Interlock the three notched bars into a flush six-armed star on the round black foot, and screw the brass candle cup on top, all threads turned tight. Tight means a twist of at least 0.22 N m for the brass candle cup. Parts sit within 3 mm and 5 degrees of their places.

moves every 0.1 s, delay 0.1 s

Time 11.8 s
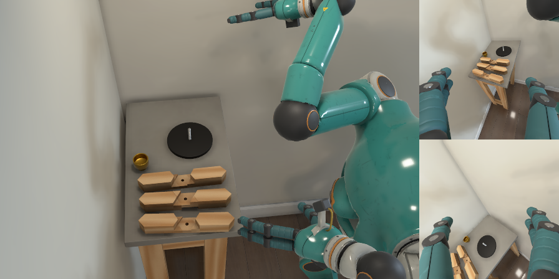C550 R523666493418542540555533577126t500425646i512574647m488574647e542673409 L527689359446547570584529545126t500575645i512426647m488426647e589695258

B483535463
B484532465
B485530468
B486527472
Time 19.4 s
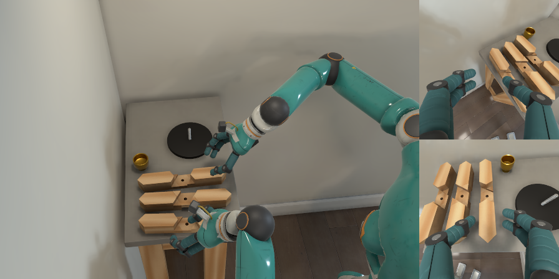C550 R498744435435576491487501599047t500467645i512531646m488531646e583715497 L482731375440573532548500588047t500533646i512469647m488469647e521710284

hold
hold
hold
R499502499
R497505498
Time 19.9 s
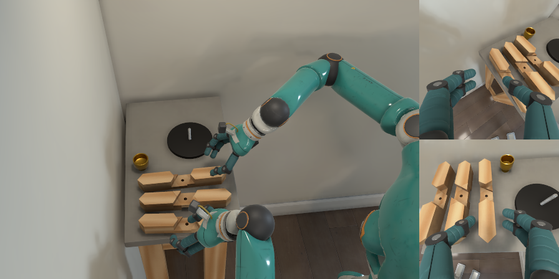C550 R498745435435575492488500599047t500467645i512531646m488531646e583715497 L481731375440573532548500588047t500533646i512469647m488469647e521710285

R495509496
R494513495501500500500
R493518494
R492521495
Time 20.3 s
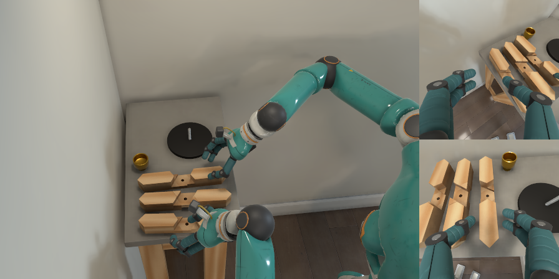C550 R496748434435576492487499599047t500467645i512531646m488531646e581717495 L481731375440573532548500588047t500533646i512469647m488469647e521710284

R493519497
R496513499
R498508500
R499505500
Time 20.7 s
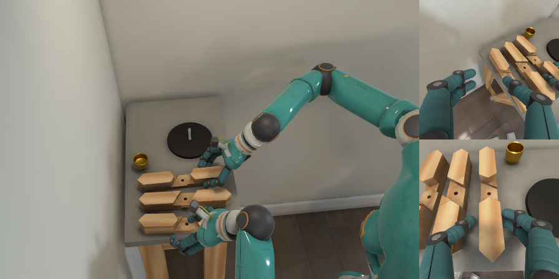C550 R493756432435576493487499599047t500467645i512531646m488531646e579722493 L481731375440573532548500588047t500533646i512469647m488469647e521710284

hold
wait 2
Rt500504500i500496500m500496500
hold
Rt500504500i500496500m500496500
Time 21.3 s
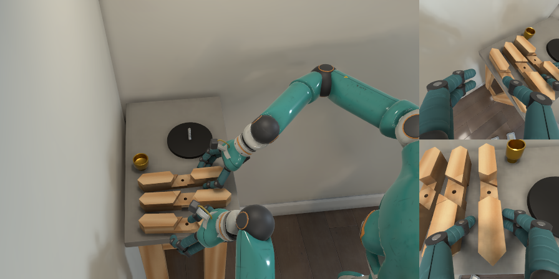C550 R493757432435576493487499599046t500468645i512531646m488531646e579722493 L481731375440573532548500588047t500533646i512469647m488469647e521710284

Rt500504500i500496500m500496500
Rt500504500i500496500m500496500
Rt500504500i500496500m500496500
Rt500499500i500501500m500501500
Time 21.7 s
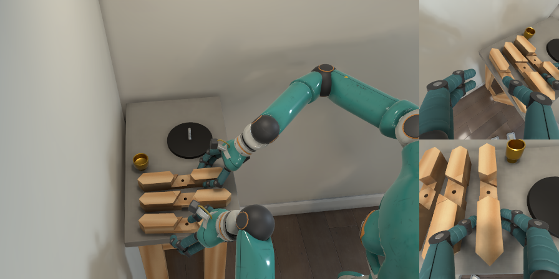C550 R493757432435576493487499599036t500473645i512526646m488526646e580722493 L481731375440573532548500588047t500533646i512469647m488469647e521710284

Rt500510497i500493498m500493498
Rt500522492i500484495m500484495
Rt500529487i500477492m500478492
Rt500527488
Rt500527488i500477492m500477492
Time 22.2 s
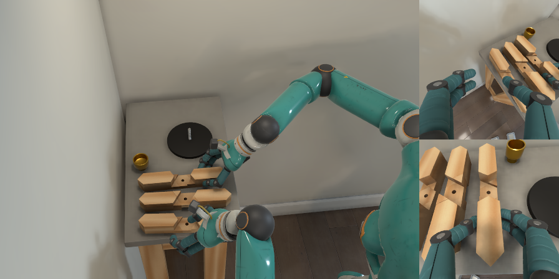C550 R493757432435576493488499599032t500476644i512525646m488525646e579722493 L481731375440573532548500588047t500533646i512469647m488469647e521710284

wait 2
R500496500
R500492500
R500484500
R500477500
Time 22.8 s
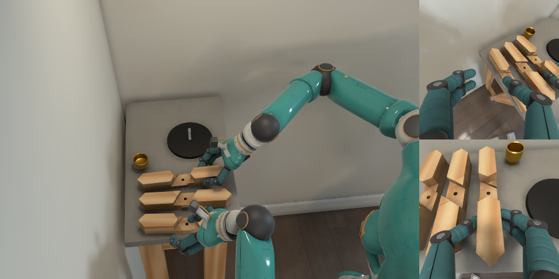C550 R493755432435576493488499599032t500476644i512525646m488524646e579722493 L481731375440573532548500588047t500533646i512469647m488469647e521710284

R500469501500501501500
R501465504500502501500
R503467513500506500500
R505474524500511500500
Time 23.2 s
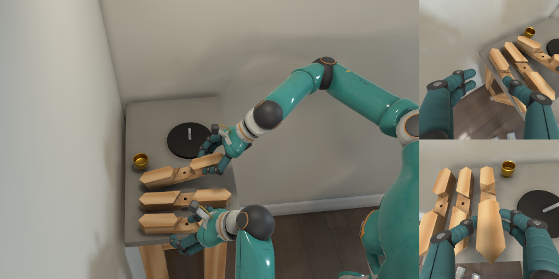C550 R493743433434575494489499599031t500476644i512525646m488524646e578716494 L481731375440573532548500588047t500533646i512469647m488469647e521710284

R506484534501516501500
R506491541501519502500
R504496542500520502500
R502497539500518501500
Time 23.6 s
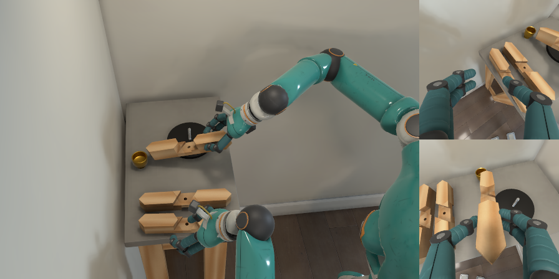C550 R496735450434574511515499599031t500476644i512525646m488524646e582711497 L481731375440573532548500588047t500533646i512469647m488469647e521710284

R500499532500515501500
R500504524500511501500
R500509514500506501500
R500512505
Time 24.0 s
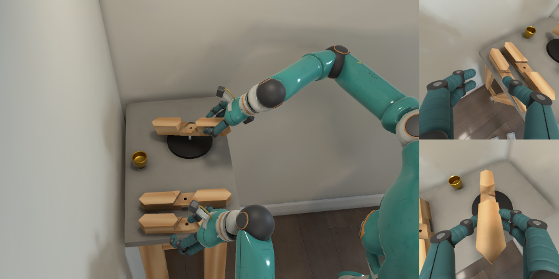C550 R496736462436573523534499594031t500476644i512525646m488524646e586710499 L481731375440573532548500588047t500533646i512469647m488469647e521710284

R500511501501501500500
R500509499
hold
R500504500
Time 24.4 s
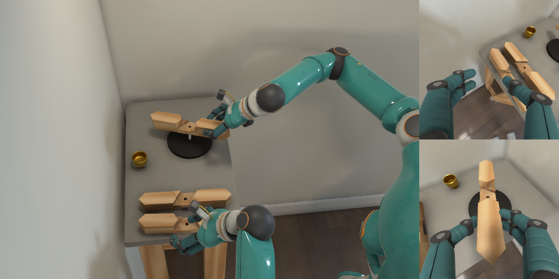C550 R496739463436572525535499594031t500476644i512524645m488524646e587711499 L482731375440573532548500588047t500533646i512469647m488469647e521710284

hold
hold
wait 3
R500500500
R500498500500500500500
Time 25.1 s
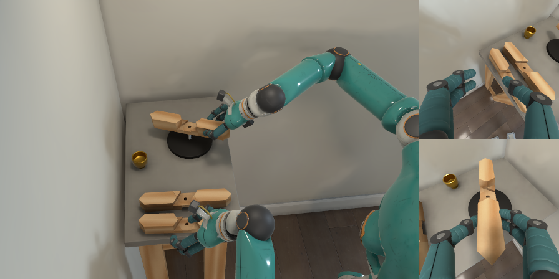C550 R496739463435572525535499594031t500476644i512524645m488524646e587712499 L482731375440573532548500588047t500533646i512469647m488469647e521710284

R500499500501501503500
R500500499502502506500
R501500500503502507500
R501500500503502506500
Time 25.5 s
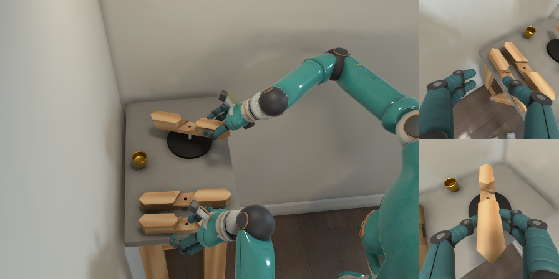C550 R496739463431567528537499593031t500476644i512524646m488524646e587712500 L481731375440573532548500588047t500533646i512469647m488469647e521710284

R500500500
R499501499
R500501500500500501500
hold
